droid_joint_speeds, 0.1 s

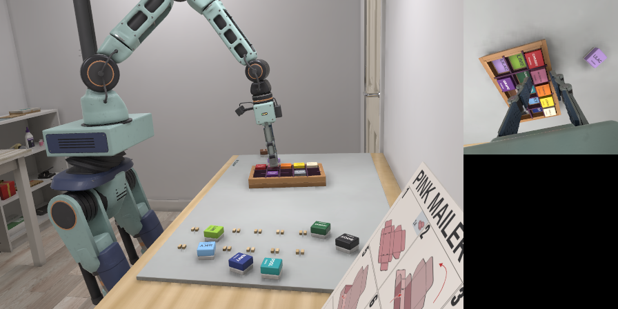R joints -36 42 -20 109 27 27 -9, 502 168 70, 12 2 -99, -14 99 0, 44. Torso joints 424. Base. Camera 706 -1052 401, -26 93 -24, 97 25 -8

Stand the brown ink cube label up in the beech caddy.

[-0.31, -0.05, -0.08, -0.09, -0.14, 0.21, -0.34, 0.68, -0.001, 0.000, 0.000, 0.00]
